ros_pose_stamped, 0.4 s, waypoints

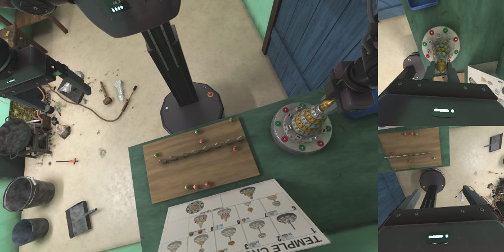R 363 -199 456, 0 0 -100, 0 -100 0, 110. L 495 437 238, 0 0 -100, 97 -26 0, 28. Base. Camera 640 101 778, -35 -10 -93, 23 95 -19
right_pose: {position: {x: 0.3632, y: -0.1994, z: 0.4562}, orientation: {x: 1.000, y: 0.000, z: -0.001, w: 0.001}}
right_gripper: {position: 0.1100}
left_pose: {position: {x: 0.4946, y: 0.4369, z: 0.2381}, orientation: {x: 0.794, y: 0.609, z: 0.000, w: 0.001}}
left_gripper: {position: 0.0281}
base: {forward: 0.0000, left: 0.0000, turn_left: 0.000}

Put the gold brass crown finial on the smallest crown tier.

right_pose: {position: {x: 0.3634, y: -0.1995, z: 0.4561}, orientation: {x: 1.000, y: 0.000, z: -0.001, w: 0.001}}
left_pose: {position: {x: 0.4945, y: 0.4368, z: 0.2354}, orientation: {x: 0.915, y: 0.404, z: 0.001, w: 0.000}}
left_gripper: {position: 0.0008}
base: {forward: 0.0001, left: 0.0000, turn_left: 0.000}
